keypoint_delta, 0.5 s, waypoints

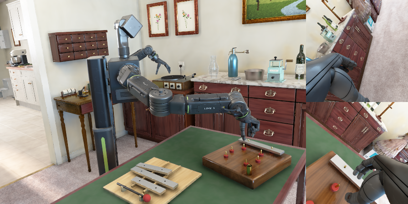R 378 457 1045, 3 100 -1, 79 -2 62, 38, tips 13 14 105, 20 65 105, 6 65 105, -8 34 55, -18 33 49. L 54 287 1953, 0 100 0, -100 0 -9, 81, tips 13 10 103, 18 -89 104, 3 -90 105, -11 -90 102, -24 -88 86. Base. Camera 568, -2 25 97, 100 7 0

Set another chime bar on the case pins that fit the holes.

R288503469508499491499500501t500500500i500501500l500500500 L500500500500500500500500500 B500500500
